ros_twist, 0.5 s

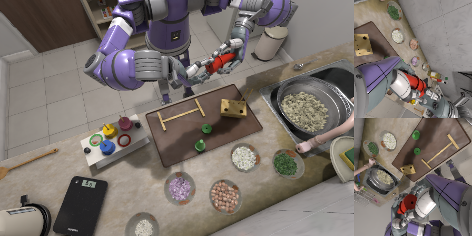R 465 -29 397, -17 98 0, -4 0 -100, 41, tips 16 16 125, 25 72 126, 6 73 125, -10 43 56. L 460 4 400, 20 -98 -5, -58 -16 80, 32, tips 16 -23 124, 24 -69 125, 6 -70 125, -10 -43 56. Base. Camera 814 -256 855, -42 13 -90, 34 94 -2

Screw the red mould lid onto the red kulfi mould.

right_twist: {linear: {x: 0.000, y: -0.002, z: 0.000}, angular: {x: -0.02, y: 0.15, z: 0.00}}
right_gripper: {position: 0.027}
right_thumb: {thumb_x: 0.000, thumb_y: 0.000, thumb_z: 0.000}
right_index: {index_x: 0.000, index_y: 0.000, index_z: 0.000}
right_middle: {middle_x: 0.000, middle_y: 0.000, middle_z: 0.000}
right_ring: {ring_x: 0.000, ring_y: 0.000, ring_z: 0.000}
left_twist: {linear: {x: 0.000, y: 0.000, z: 0.001}, angular: {x: 0.05, y: -0.31, z: 0.00}}
left_gripper: {position: 0.017}
left_thumb: {thumb_x: 0.000, thumb_y: 0.000, thumb_z: 0.000}
left_index: {index_x: 0.000, index_y: 0.000, index_z: 0.000}
left_middle: {middle_x: 0.000, middle_y: 0.000, middle_z: 0.000}
left_ring: {ring_x: 0.000, ring_y: 0.000, ring_z: 0.000}
cmd_vel: {linear: {x: 0.000, y: 0.000}, angular: {z: 0.000}}
